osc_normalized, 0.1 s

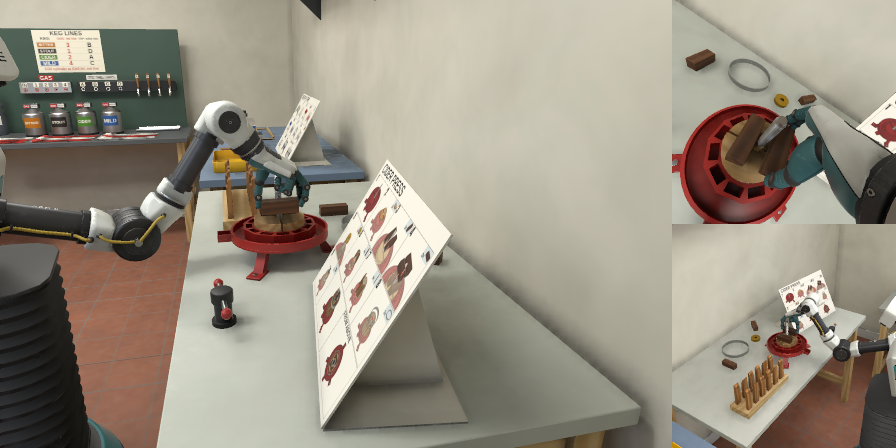R 705 -160 144, 3 14 -99, 99 -16 1, 79, tips 15 -1 125, 24 93 126, 6 93 125, -10 43 55, -22 42 51. Base. Camera 421 -1177 454, 36 87 -33, 92 -38 0

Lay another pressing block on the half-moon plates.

[-0.004, 0.005, -0.027, 0.000, 0.000, 0.000, -0.34, 0.000, 0.000, 0.000, 0.000, 0.000, 0.000, 0.000, 0.000, 0.000, 0.000, 0.000, 0.000, 0.000, 0.000, 0.000, 0.000, 0.000, 0.000]
